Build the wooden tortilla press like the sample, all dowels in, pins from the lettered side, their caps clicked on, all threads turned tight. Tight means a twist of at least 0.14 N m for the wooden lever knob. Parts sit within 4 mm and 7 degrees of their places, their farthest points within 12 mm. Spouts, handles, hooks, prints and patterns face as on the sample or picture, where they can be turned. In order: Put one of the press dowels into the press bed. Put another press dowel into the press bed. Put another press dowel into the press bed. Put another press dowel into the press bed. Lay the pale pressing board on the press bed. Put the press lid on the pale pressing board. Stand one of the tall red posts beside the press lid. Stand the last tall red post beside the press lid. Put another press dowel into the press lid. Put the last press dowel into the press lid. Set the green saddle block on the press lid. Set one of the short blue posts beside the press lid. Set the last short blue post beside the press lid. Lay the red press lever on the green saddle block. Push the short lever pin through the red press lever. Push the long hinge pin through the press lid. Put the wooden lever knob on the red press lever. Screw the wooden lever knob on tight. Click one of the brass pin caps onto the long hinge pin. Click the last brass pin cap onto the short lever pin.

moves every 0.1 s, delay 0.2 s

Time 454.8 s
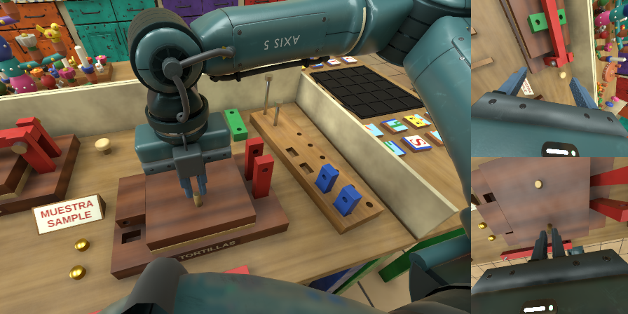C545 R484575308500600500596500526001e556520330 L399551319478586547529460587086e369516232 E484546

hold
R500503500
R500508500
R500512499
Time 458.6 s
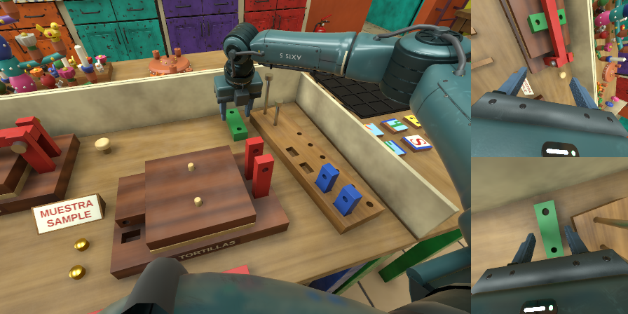C545 R501593387494597525597500523058e566536331 L399550319478586547529460587086e369516232 E484546

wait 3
R501510499
R501520499
R500519500
R500511500500500501460
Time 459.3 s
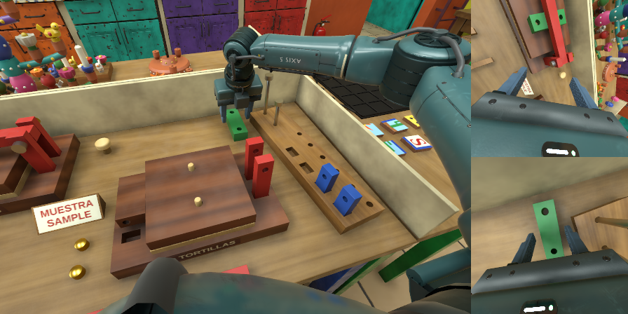C545 R501598386494597525597500523058e567538331 L399550319478586547529460587086e369516232 E484546

R500505499500500500460
R500502500500500500460
R500500500500500500460
R500500500500500500490
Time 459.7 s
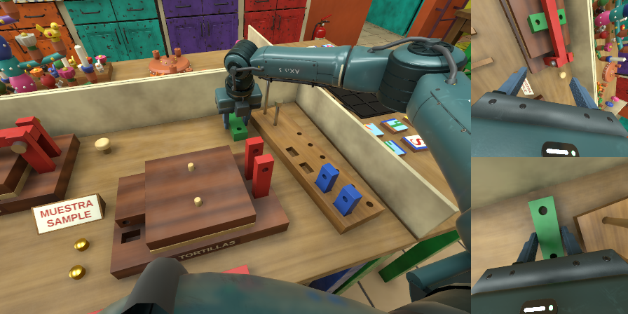C545 R501601386493597525597501523040e566539331 L399550319478586547529460587086e369516232 E484546

R500500500500500500490
R500498500500500500490
R500489500
R499478499
R497467491
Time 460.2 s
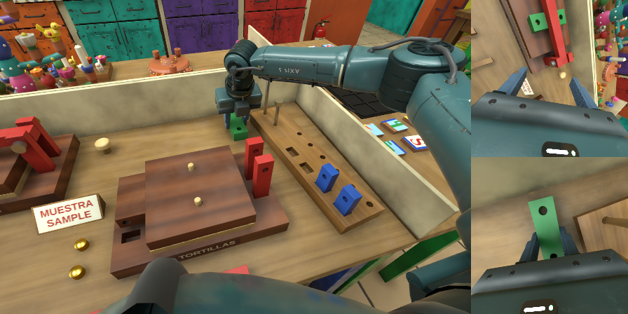C546 R501599386493597525597501523039e567538331 L399550319478586547529460587086e369516232 E484546

R495460482
R493457473
R490459465e505476496
R487470455e503479496
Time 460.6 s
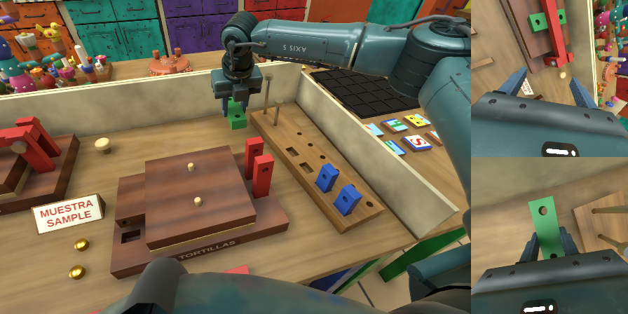C546 R499582379493596525597501523039e569530330 L399550319478586547529460587086e369516232 E484546

R485479446499499500500e500484497
R484483442e499485497
R483484441
R482487440
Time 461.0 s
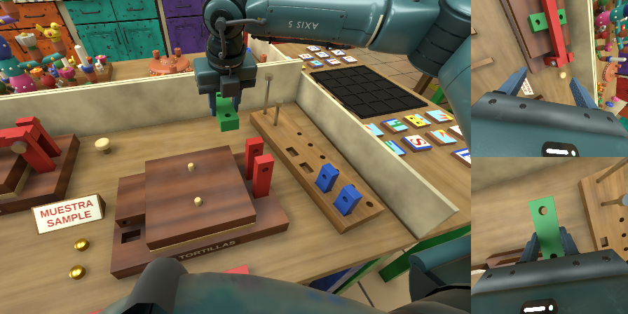C546 R492571357493596525597501524039e570522328 L399551319478586547529460587086e369516232 E484546

R482491439499499500500
R484499441
R485508444
R488516459
